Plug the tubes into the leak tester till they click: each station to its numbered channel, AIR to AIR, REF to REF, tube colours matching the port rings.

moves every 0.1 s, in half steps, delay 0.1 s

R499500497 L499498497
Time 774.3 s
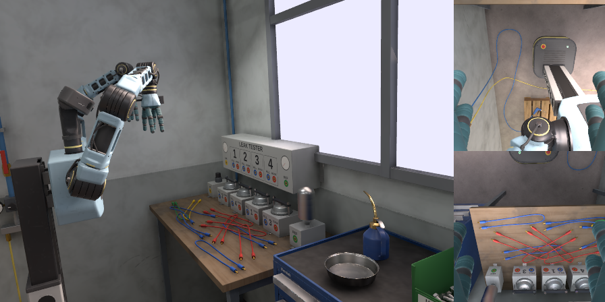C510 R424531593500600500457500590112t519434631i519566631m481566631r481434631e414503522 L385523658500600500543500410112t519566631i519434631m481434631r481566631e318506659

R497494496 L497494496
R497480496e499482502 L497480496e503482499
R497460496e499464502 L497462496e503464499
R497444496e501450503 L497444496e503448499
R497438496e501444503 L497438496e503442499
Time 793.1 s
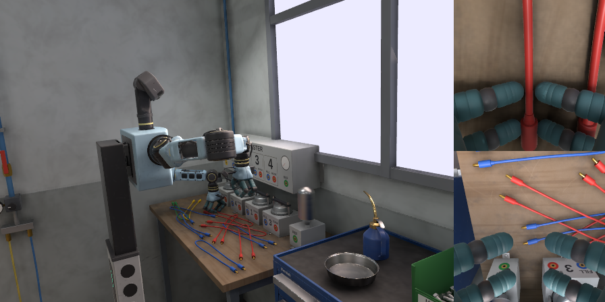C510 R508607592500600500457500590023t519480609i519520609m481520609r481480609e490541518 L471670722501600499422501438006t519511609i519488609m481486608r481514608e395602718

hold
Li500502500
Lt500493494i500511491m500511493r500489493
Lt500487487i500520480m500521482r500479482
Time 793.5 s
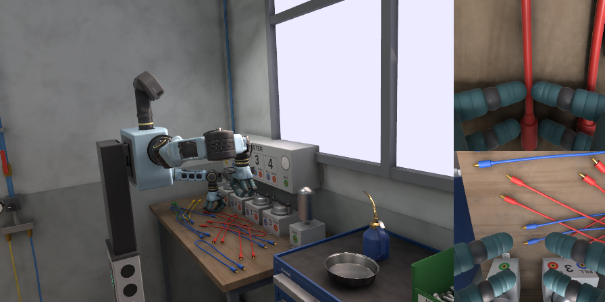C510 R508607592500600500457500590023t519480609i519520609m481520609r481480609e490541518 L471670722502600499422501438002t519509610i519490609m481485609r481515608e395602719

Lt500483481i500525470m500525473r500475473
Lt500483483i500524473m500523476r500477476
hold
Lm500522477
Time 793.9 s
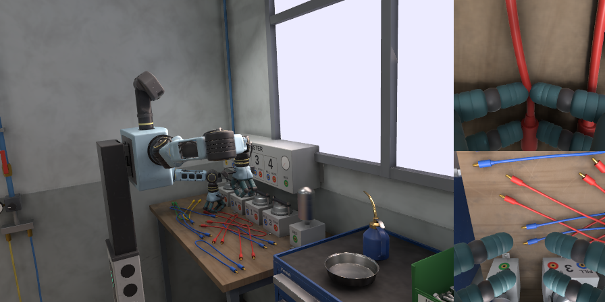C510 R508607592500600500457500590023t519480609i519520609m481520609r481480609e490541518 L471670722501600499422500438000t519508607i519491607m481489606r481512606e395602718

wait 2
L497466501
L496430503500504500500i500523475
L497412507500530500500
L493416510500560500500
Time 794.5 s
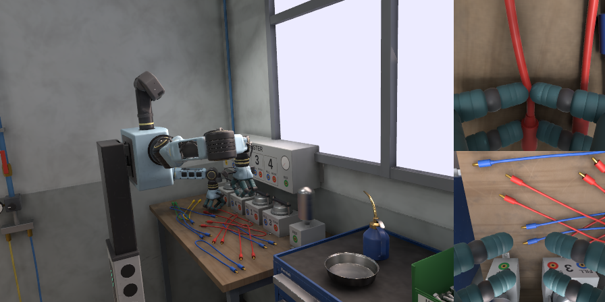C510 R509608592500600500457500590023t519480609i519520609m481520609r481480609e490541518 L471665722501600499421500439000t519508607i519492607m481489606r481512606e394601719

L491434514499586502500
L490450517499598502500
L487464523499602502500
L487474527500604500500
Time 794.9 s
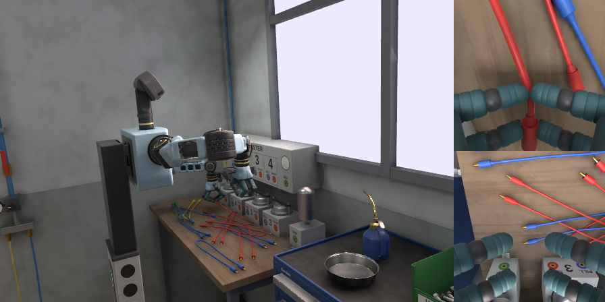C510 R508607592500600500457500590023t519480609i519520609m481520609r481480609e490541518 L470655724500600499402500478000t519508607i519492607m481489606r481512606e393596724

L485484533500604500500
L484490534500604500500
L486500535500604500500
L492508536500604500500
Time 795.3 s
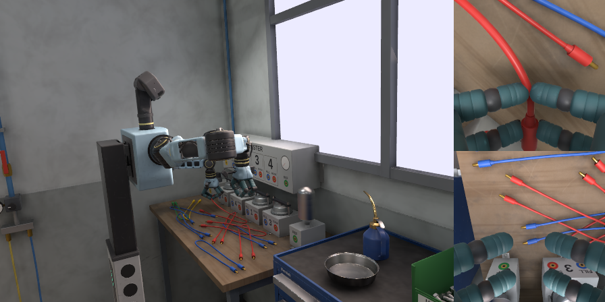C510 R508607592500600500457500590023t519480609i519520609m481520609r481480609e490541518 L468652729500600499406500533000t519508608i519492607m481489606r481512606e392591728

L499518535500604500500
L508528535500600500500
L520542532500582500500
L529552527501562498500
